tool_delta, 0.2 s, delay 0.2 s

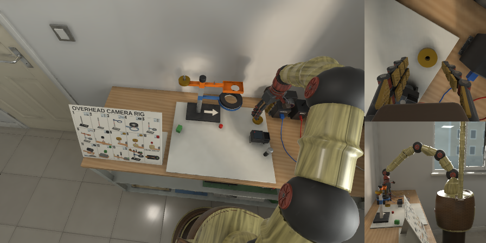R 432 815 541, -1 100 -1, 91 1 41, 72. Camera 1730, 0 86 51, 100 0 0

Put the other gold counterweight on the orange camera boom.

R502504524499501500500
